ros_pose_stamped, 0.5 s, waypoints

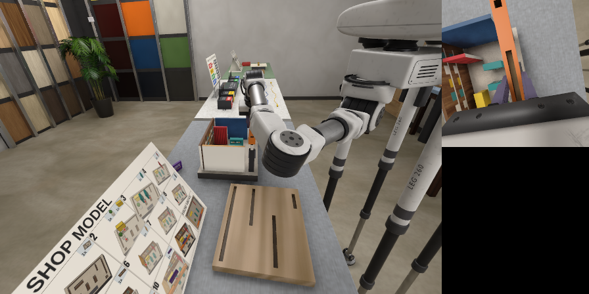R 499 -269 181, -12 -34 -93, -94 34 0, 26. Base. Camera 778 530 549, -14 -86 -49, -98 19 -5
pose: {position: {x: 0.4994, y: -0.2691, z: 0.1807}, orientation: {x: 0.566, y: -0.803, z: 0.106, w: 0.150}}
gripper: {position: 0.0256}
base: {forward: 0.0000, left: 0.0000, turn_left: 0.000}

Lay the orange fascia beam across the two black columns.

pose: {position: {x: 0.4991, y: -0.2693, z: 0.1731}, orientation: {x: 0.567, y: -0.803, z: 0.106, w: 0.150}}
gripper: {position: 0.0197}
base: {forward: -0.0002, left: -0.0002, turn_left: 0.000}
